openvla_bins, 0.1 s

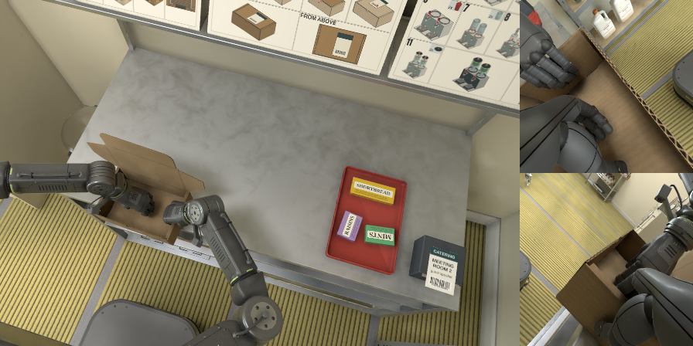R -239 150 1097, -5 38 92, -98 -22 3, 4, tips 11 31 102, 16 48 103, 4 48 102, -10 53 101, -23 51 92. L -372 110 1126, -31 30 90, -92 -34 -20, 35, tips 13 -15 105, 18 -63 105, 3 -63 105, -11 -64 102, -23 -65 91. Base. Camera 1829, 2 -39 -92

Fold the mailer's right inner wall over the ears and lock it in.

127 128 129 127 132 127 2 129 129 127 128 129 129 128 128 128 128 128 128 128 128 128 128 128 128 128 128 128 147 128 128 128 128 128 128 128 128 128 128 128 128 128 128 128 128 128 128
